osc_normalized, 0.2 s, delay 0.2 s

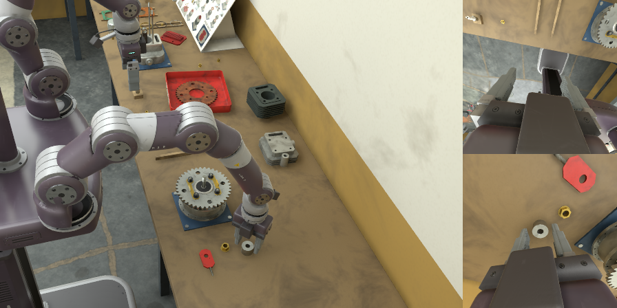R 506 -239 38, -1 0 -100, -68 73 1, 48. L 286 221 311, 1 1 -100, -1 -100 -1, 94. Base. Camera 88 -1007 1199, 29 66 -69, 94 -32 9

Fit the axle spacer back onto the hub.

[-0.002, -0.004, -0.010, 0.000, 0.000, 0.000, -0.02, 0.000, 0.000, 0.000, 0.000, 0.000, 0.000, -1.00, 0.000, 0.000, 0.000]
